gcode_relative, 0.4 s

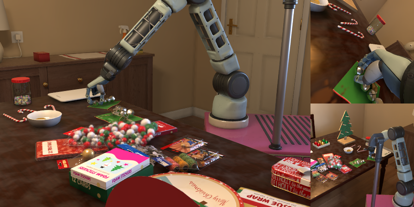R 839 210 19, 0 1 -100, 99 -11 0, 25, tips 12 18 105, 20 56 105, 5 55 105, -8 36 47, -18 35 43. Camera 441 1573 387, 10 -96 -26, -99 -11 1

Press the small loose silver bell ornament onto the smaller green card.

G91 G1 X0.0 Y0.7 Z4.0 A0.0 B0.0 C0.0 S28.9
M100 (thumb) -0.1 2.3 0.0
M100 (index) 0.0 1.3 0.0
M100 (middle) 0.0 2.7 0.0
M100 (ring) 0.1 -1.0 4.1
M100 (little) -0.7 -0.7 3.9
